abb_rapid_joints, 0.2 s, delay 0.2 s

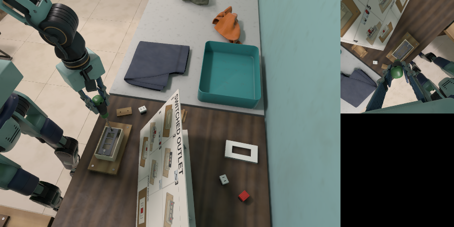R joints -11 18 0 122 0 38 -136, 424 79 1034, 2 1 -100, -54 -84 -2, 31. Torso joints 456. Base. Camera 723 -289 1601, -11 54 -83, 98 18 -1
MoveAbsJ [-10.9,18.4,0.1,122.0,0.5,38.2,-136.4], vmax, fine, tool0;
g_MoveTo 30.9;
Set_torso [456.1];
Set_base [0.0,0.0,0.0];

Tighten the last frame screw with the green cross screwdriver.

MoveAbsJ [-22.2,19.6,-11.8,121.5,5.2,38.5,-84.8], vmax, fine, tool0;
g_MoveTo 20.5;
Set_base [0.2,0.1,0.0];
